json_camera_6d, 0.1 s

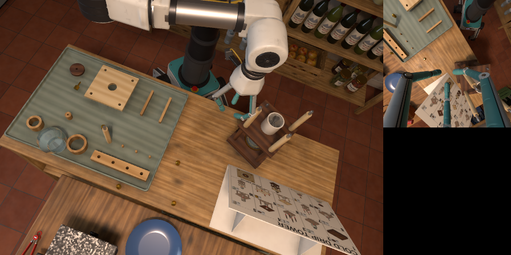R 118 -57 829, -12 37 92, 99 -3 14, 35, tips 0 -24 200, 21 12 199, -20 12 199. Base. Camera 1037, 15 -38 -91
{"arm": {"position": [0.118, -0.057, 0.829], "rotation": [-0.083, -0.927, 0.365, 0.989, -0.034, 0.141], "gripper": 0.035, "thumb": [0.000, -0.024, 0.200], "index": [0.021, 0.012, 0.199], "middle": [-0.020, 0.012, 0.199]}, "base": [0.000, 0.000, 0.000]}

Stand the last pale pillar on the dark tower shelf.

{"arm": {"position": [0.043, -0.051, 0.837], "rotation": [-0.092, -0.926, 0.366, 0.987, -0.038, 0.153], "gripper": 0.034, "thumb": [0.000, -0.024, 0.200], "index": [0.021, 0.012, 0.199], "middle": [-0.021, 0.012, 0.199]}, "base": [0.000, 0.000, 0.000]}
